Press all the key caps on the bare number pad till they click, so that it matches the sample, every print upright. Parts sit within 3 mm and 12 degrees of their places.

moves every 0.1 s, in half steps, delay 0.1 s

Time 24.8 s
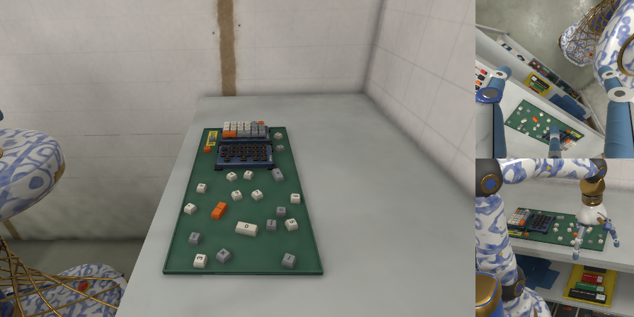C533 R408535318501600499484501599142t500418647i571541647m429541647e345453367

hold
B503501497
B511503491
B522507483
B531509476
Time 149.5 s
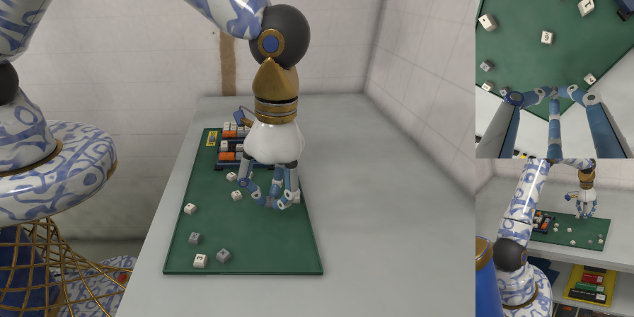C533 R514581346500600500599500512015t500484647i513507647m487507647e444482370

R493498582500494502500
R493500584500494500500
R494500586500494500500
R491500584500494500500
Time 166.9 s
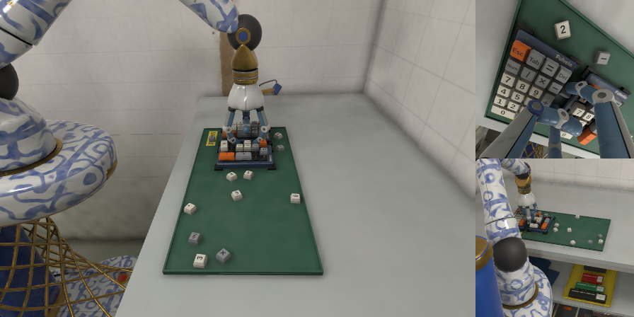C533 R504590412500600500499500400041t500529602i525514647m476514647e435483413

R506500499
R508500500
R506500501t500500499
Rt500499500
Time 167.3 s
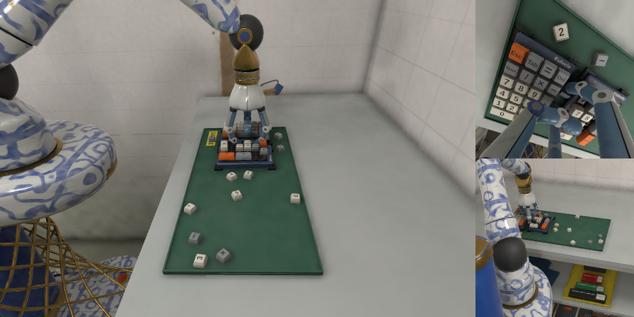C533 R505590412500600500499500400041t500529603i525514647m476514647e436484413

Rt500499500
hold
hold
Rt500501500
hold
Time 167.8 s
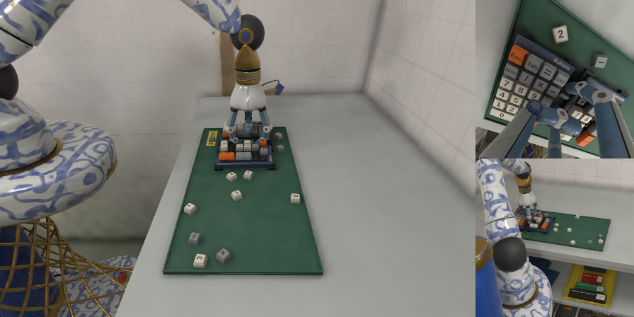C533 R505590412500600500499500400040t500528602i525514647m476514647e436484413

Rt500500499
R500502500
hold
R500502500t500500501
hold
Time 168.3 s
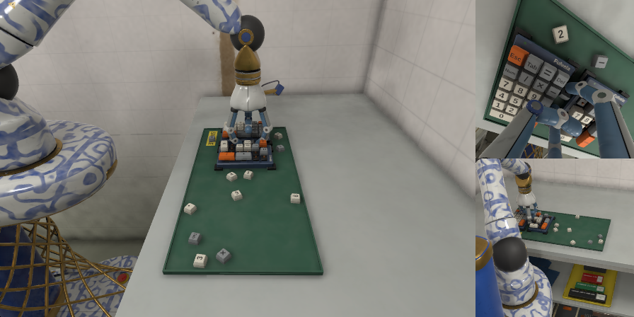C533 R506591412500600500499500400040t500528602i525514647m476514647e436484413

hold
hold
Rt500500499
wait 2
R501500498
Rt500500501
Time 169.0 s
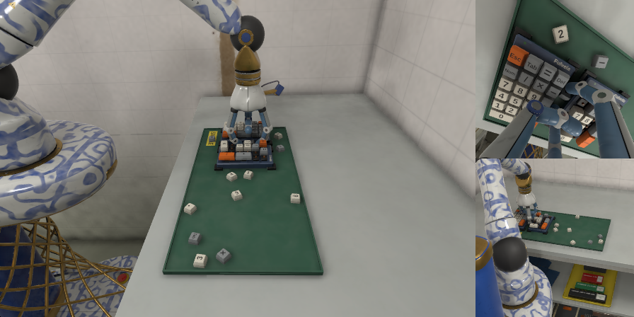C533 R506591412500600500499500400041t500528602i525514647m476514647e436485413

R500500498
hold
Rt500500499
hold
